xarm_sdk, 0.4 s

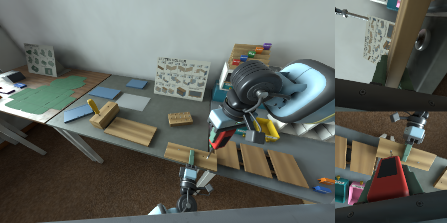R 381 -191 1018, 0 0 -100, -19 98 0, 42. L 425 -139 800, 95 -30 1, 1 -1 -100, 16. Base. Head -3 45. Camera 182 -4 1345, 71 -4 -70, -5 -100 0
right.set_servo_cartesian([380.9, -191.3, 1017.6, -179.8, 0.2, -169.1])
right.set_gripper_position(323)
left.set_servo_cartesian([424.5, -138.6, 800.1, -89.2, -0.5, -107.4])
left.set_gripper_position(123)
base.move(0.0, 0.0, 0.0)
head.move(-3.0, 44.6)

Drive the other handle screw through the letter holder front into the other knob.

right.set_servo_cartesian([380.5, -191.4, 1018.6, -179.8, 0.2, -169.1])
right.set_gripper_position(248)
left.set_servo_cartesian([424.3, -138.6, 796.7, -89.2, -0.4, -107.4])
left.set_gripper_position(0)
base.move(0.1, 0.1, 0.0)
